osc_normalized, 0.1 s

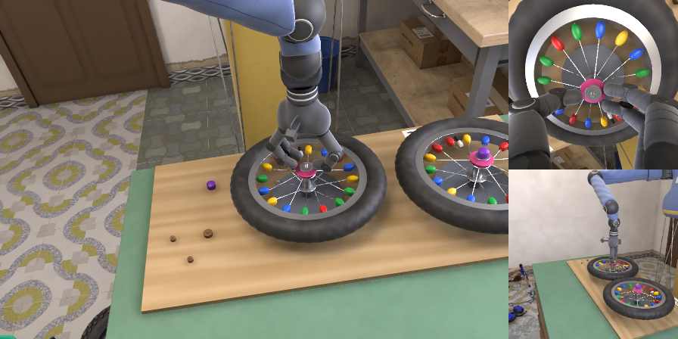R 645 -111 119, 0 0 -100, -63 -77 0, 31, tips 0 -28 159, 15 25 161, -15 26 160. Camera 1359 -313 789, -74 9 -67, 22 97 -11

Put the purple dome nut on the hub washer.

[-0.031, -0.055, 0.036, 0.004, -0.005, 0.078, 0.61, 0.000, 0.006, 0.000, 0.000, 0.000, 0.000, 0.000, 0.000, 0.000]
